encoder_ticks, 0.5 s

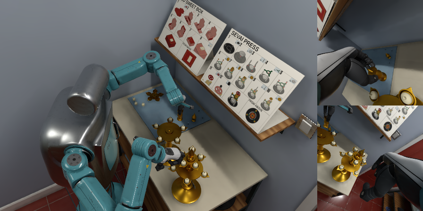R joints 89 52 -43 123 83 -99 38, 428 -203 418, 0 0 -100, 90 44 0, 31, tips 16 15 107, 16 78 107, 6 43 74. L joints 109 35 -101 105 78 -115 145, 481 242 280, 1 0 -100, -18 -98 -1, 24, tips 15 -27 124, 24 -65 125, 6 -66 125. Torso joints 326. Base. Camera 420 -787 1347, -4 70 -71, 100 5 -1
3059,2641,1559,3447,2995,917,2485,31,16,15,107,16,78,107,6,43,74,3290,2444,902,3244,2938,735,3697,24,15,-27,124,24,-65,125,6,-66,125,326,0,0,2048

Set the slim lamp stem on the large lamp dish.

3061,2642,1559,3447,2997,917,2485,30,16,15,107,16,78,107,6,43,74,3488,2234,764,3143,3320,776,3980,9,19,-49,117,22,-53,122,6,-57,122,325,0,0,2048
